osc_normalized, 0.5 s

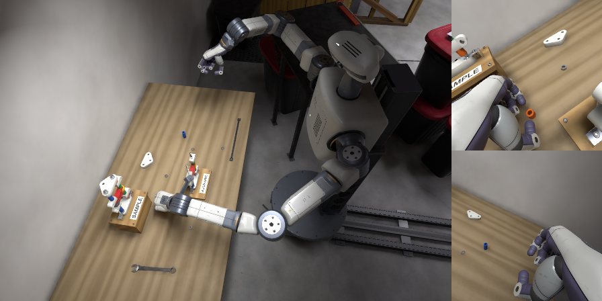R 533 -290 279, 10 30 -95, 98 -20 4, 15, tips 18 25 107, 17 68 108, 7 43 74, -10 40 66, -21 39 59. L 734 193 29, -5 -24 -97, -93 37 -5, 18, tips 17 -24 106, 17 -70 108, 6 -44 74, -10 -40 66, -21 -39 60. Base. Camera 477 712 1157, 1 -56 -83, -100 4 -4

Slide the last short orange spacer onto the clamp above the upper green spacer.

[0.000, 0.000, 0.000, 0.000, 0.000, 0.000, 0.68, 0.000, 0.000, 0.000, 0.000, 0.000, 0.000, 0.000, 0.000, 0.000, 0.000, 0.000, 0.000, 0.000, 0.000, 0.000, 0.040, -0.025, -0.160, 0.000, 0.000, 0.000, 0.63, 0.000, 0.000, 0.000, 0.000, 0.000, 0.000, 0.000, 0.000, 0.000, 0.000, 0.000, 0.000, 0.000, 0.000, 0.000, 0.000, 0.000, 0.000]
